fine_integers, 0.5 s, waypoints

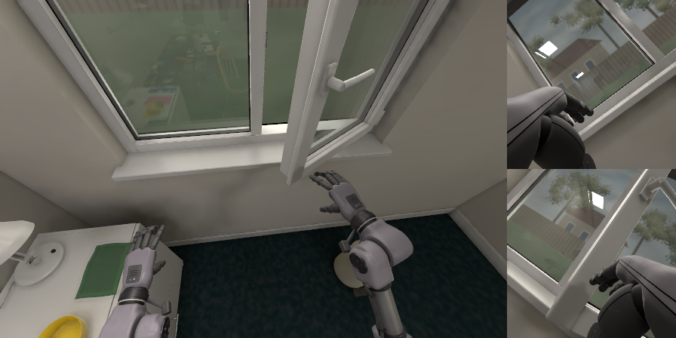R 538 -255 408, 67 25 -70, 68 19 71, 96, tips 15 -12 123, 26 105 124, 5 106 125, -16 106 122, -40 102 103. L 458 270 303, 71 0 -71, -71 0 -71, 96, tips 15 12 123, 26 -105 124, 5 -106 125, -16 -106 122, -40 -102 103. Base. Head -6 50. Camera 237 -8 917, 64 -7 -77, -11 -99 0
53837,-25496,40759,15233,20601,8972,9600,1502,-1208,12305,2592,10545,12443,500,10635,12531,-1610,10621,12173,-3973,10203,10318,45850,27020,30269,-17618,17580,-7304,9600,1505,1199,12308,2592,-10544,12443,500,-10621,12529,-1612,-10637,12167,-3973,-10207,10316,0,0,0,-1053,8729

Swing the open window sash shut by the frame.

57291,-23857,46916,13594,22336,8749,9600,1499,-1201,12307,2592,10539,12445,500,10631,12533,-1610,10615,12175,-3972,10200,10320,45862,27010,30244,-17624,17582,-7298,9600,1500,1195,12310,2592,-10540,12445,500,-10616,12531,-1612,-10641,12165,-3973,-10204,10318,-5,-11,1,-1035,8734
